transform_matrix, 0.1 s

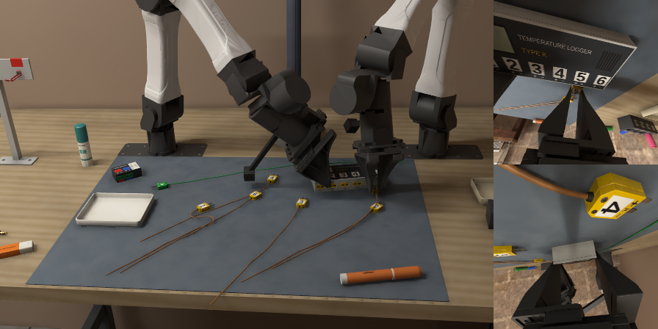R 213 67 22, -16 75 -65, -98 -22 0, 60. L 253 167 20, 36 9 -93, -20 98 1, 15. Camera 1244 88 585, -88 -14 -46, -13 99 -6
right matrix: 0.144 -0.976 -0.163 0.213 -0.630 -0.217 0.745 0.067 -0.763 -0.004 -0.646 0.022; gripper: 0.060
left matrix: -0.911 -0.200 0.361 0.253 -0.181 0.980 0.086 0.167 -0.371 0.013 -0.928 0.020; gripper: 0.015

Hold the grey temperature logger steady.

right gripper: 0.050
left matrix: -0.913 -0.187 0.361 0.253 -0.167 0.982 0.086 0.167 -0.371 0.018 -0.928 0.020; gripper: 0.005
